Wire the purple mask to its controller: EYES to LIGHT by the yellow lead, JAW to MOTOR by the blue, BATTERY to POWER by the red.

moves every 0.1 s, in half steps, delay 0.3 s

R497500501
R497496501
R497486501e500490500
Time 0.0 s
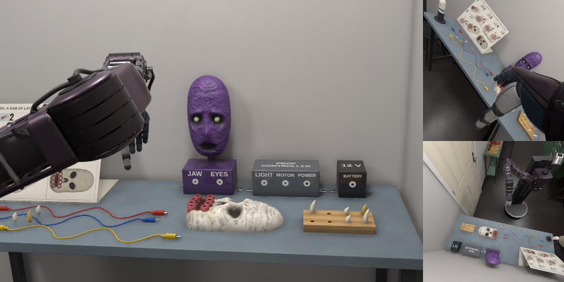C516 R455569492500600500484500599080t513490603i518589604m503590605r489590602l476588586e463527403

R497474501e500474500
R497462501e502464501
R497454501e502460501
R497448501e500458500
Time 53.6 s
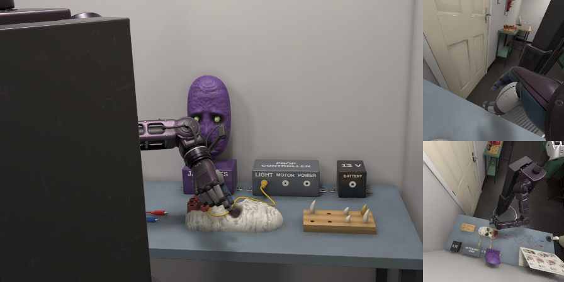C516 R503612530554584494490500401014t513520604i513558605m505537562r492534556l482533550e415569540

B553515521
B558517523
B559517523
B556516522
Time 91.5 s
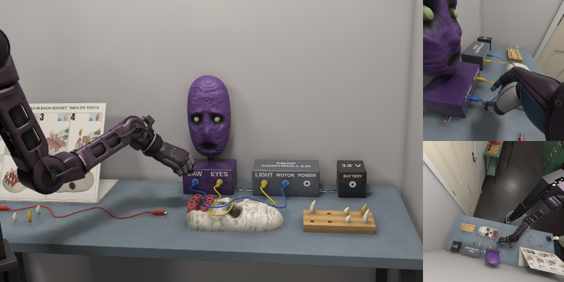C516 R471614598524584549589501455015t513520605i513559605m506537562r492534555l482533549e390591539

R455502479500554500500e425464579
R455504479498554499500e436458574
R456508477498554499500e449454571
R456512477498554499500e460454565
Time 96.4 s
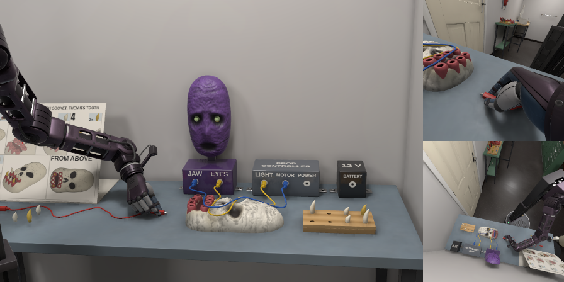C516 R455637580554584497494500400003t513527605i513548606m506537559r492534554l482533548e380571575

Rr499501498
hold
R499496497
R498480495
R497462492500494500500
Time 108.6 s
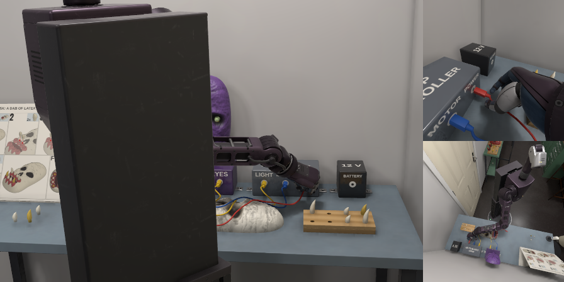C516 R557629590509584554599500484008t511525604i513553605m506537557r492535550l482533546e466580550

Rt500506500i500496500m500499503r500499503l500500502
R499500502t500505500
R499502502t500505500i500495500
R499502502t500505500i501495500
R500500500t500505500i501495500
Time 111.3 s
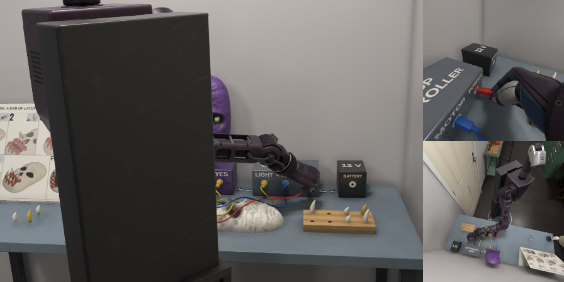C516 R557629592510584553598499483000t511542602i513546606m505538553r492535548l482535543e467578553

R485506526
hold
R488504525
hold
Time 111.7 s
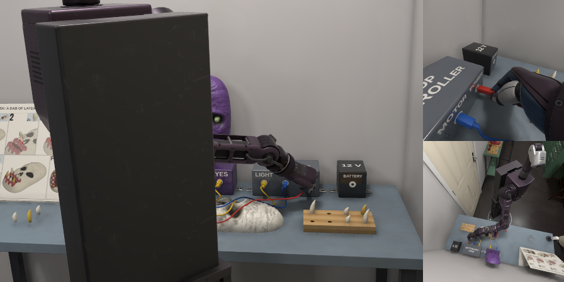C516 R555630592510584553598499483000t511542602i513546606m505538553r491535547l482536543e466578553

hold
hold
R496500514t504517491i505474487l500499501
R496500505t503504497i502487494m500500503r500499503
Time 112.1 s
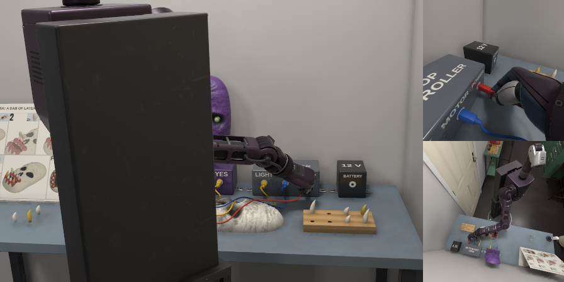C516 R555630593510584553598499483000t511542602i513546606m505538553r491535547l482536543e465578552

R496500500t502489501i500502498m500498506r500499507l501497504
R495498496t501485502i499507499m500499505l501498506
R504492491t500484502i499509499
R517488488t500490501i499508500m500500502r500500502l500500503
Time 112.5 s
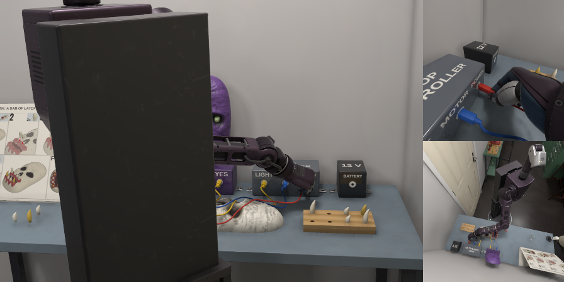C516 R555630592509584553599500483000t512540602i513546606m505538555r491535549l481535544e465579552

R516490490t500497500m500500502
Ri500501501r500500501l500500501
Ri500498500m500500502
Ri500497500
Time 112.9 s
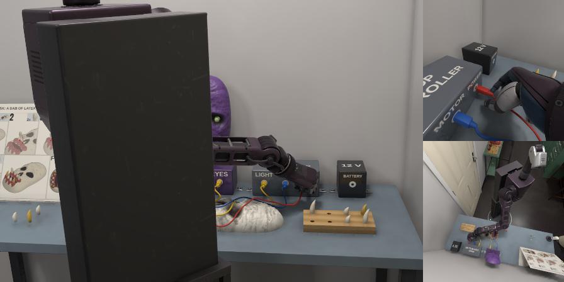C516 R556629591509584554599500484009t512524604i513555605m505537559r491534554l482533549e466580550

Ri500498500m500500502
Rt500504500i500496500
R499498502i500496500
Ri500495500
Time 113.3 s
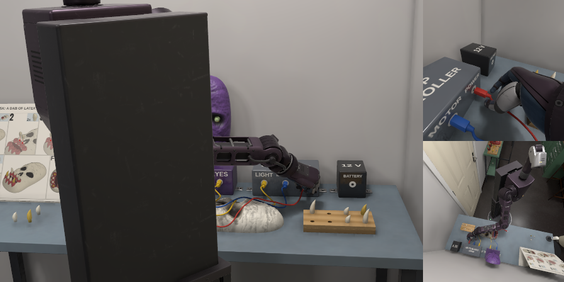C516 R557629591509584554599500484008t512525604i513554605m505536561r491534555l482533550e467580550

R499498502t500503500i500496500
Rt500503500i500495500
Rt500504500i500495500
Rt500504500i500495500
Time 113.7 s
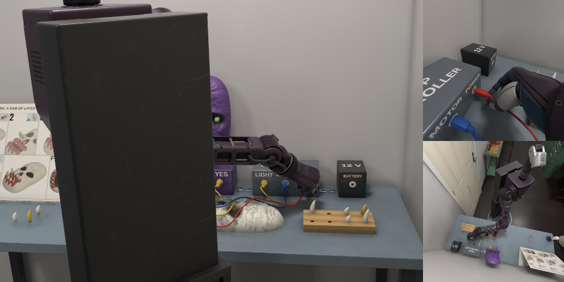C516 R557629591509584554599500484002t512528604i513550605m505536562r491534555l482533550e467580550

Rt500504500i500499500
R496498503t500505500i500500499
R497500507t500506500i500500499
R497500512t502511496i503486495m500500499l500500499
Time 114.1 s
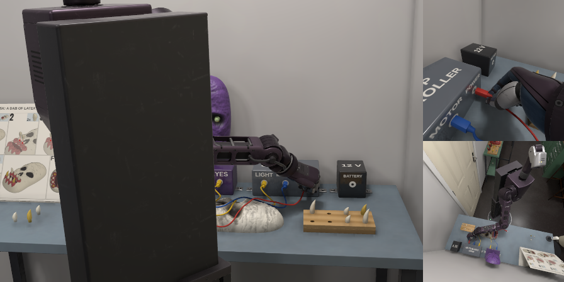C516 R557629591509584554599500484000t512530605i513547606m505536562r491534555l482533550e467580550

R497498516t503521491i505475489m500500497r500500498l501500498
R495498520t505529485i507468482
R492500525m500500497r500500498l501500498
R492500527i506470483m500500497r500500498l501500498
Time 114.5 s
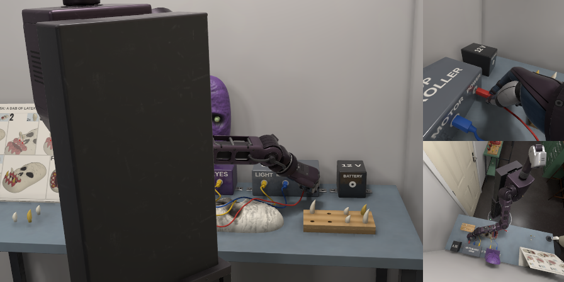C516 R557629591509584553599500484000t512532605i515545606m505537562r491534555l482533549e467580551

Rr500500498
Rt504526487m500500497r500500498l500500498
R491498518
Rm500500497r500500498l500500498
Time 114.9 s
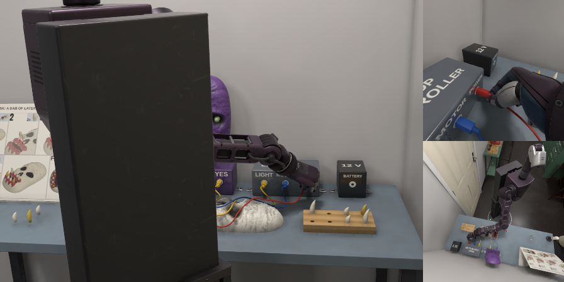C516 R557629593510584553599499483000t512534604i514545606m505537558r491534552l483533547e467579552

hold
hold
Rm500501499r500501498l500501499e504508491
Re512526461
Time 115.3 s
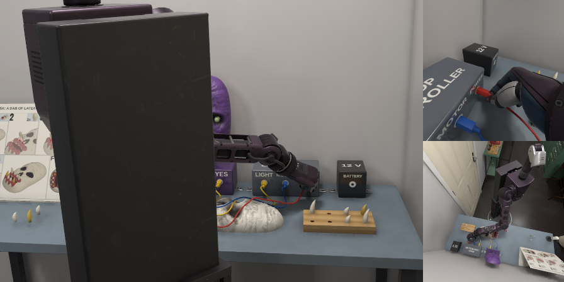C516 R557629593510584553599499483000t511534604i514545606m505537555r492534550l482533545e467578553

Re521540437
Re532544427
Rm500500499r500501499l500501499e544540421
Re555532422
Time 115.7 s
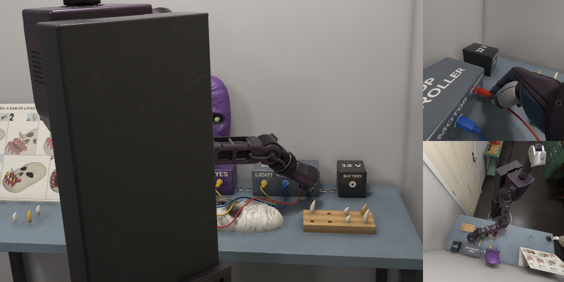C516 R557629593510584553599500483000t511534604i514545606m505538553r492535548l482534544e468583545

R492496521e565524424
Re574516429
Re581506432
Re589496438
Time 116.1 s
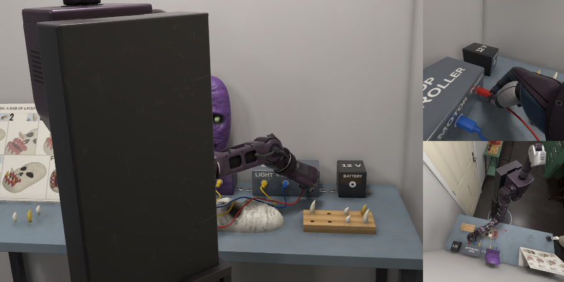C516 R557629593510585552598499483000t511535604i514545606m505538553r492536548l482535543e475589533

Re596484448
Re600474457
R493494519e600464466
R496496509t504519491i505476488m500500502r500500501l500500501e572470474
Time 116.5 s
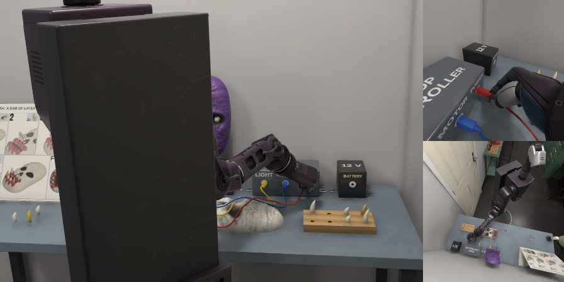C516 R557629593510585552598499482000t511535604i514545606m505538552r492536547l482535543e490591518

R498496499t502503497i501494496m500500505l501499504e536482480
R499490493t501489500i499511499m500498507r500499505l500499504
R496484489502498501500t500486500i499513499m500499507r500499504l500499505
R495464487t500485501i499514500m500499504
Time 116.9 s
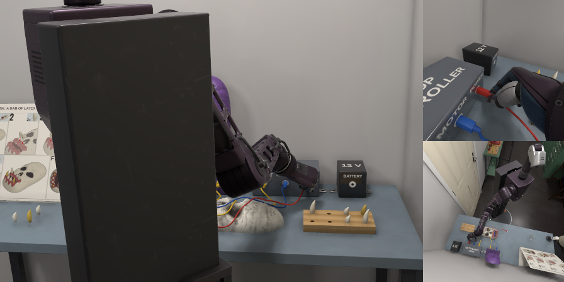C516 R557629593510584553599499483000t512534604i514545606m505537553r492536548l482535543e508586510

R494448484t500493501i499507500r500500502l501499502
R476430480500494500500i500501500m500501502l500500501
R452424475500484500500t500501500r500500502l500500501e513490453
R423436470500472500500l500500501e512488437
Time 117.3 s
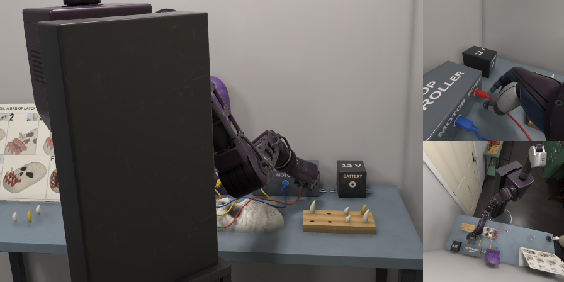C516 R556623590509584554599500484015t512519604i513560605m505536561r492535552l482533549e510584505

R402460469500460500500e514480429
R393478469500452500500r500499501e518472429
R394488472500448500500e538456434
R397494474500446500500e542450445
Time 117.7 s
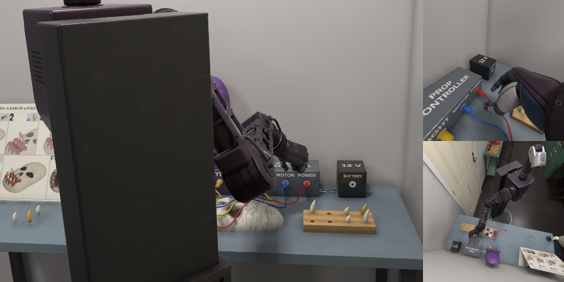C516 R542610584499584555600500502015t513520604i513558605m506537563r492535554l482533550e512582492

R403498476499444502500e537454455
R405500477499444502500e528462465
R406500478499446502500e520470472
R406502480499446502500
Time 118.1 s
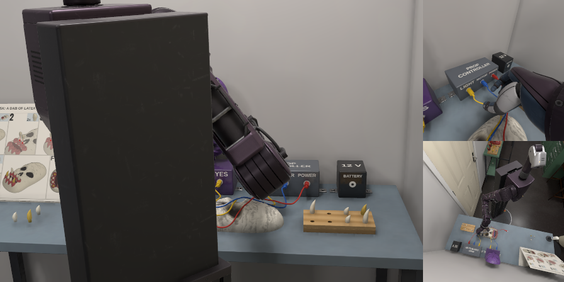C516 R521608579480584550592499538014t512520604i513558605m506537563r492534555l482533550e519573480

R406504480500446500500
R402506478500444500500
R398508478499444502500
R393514478499448502500e528486529
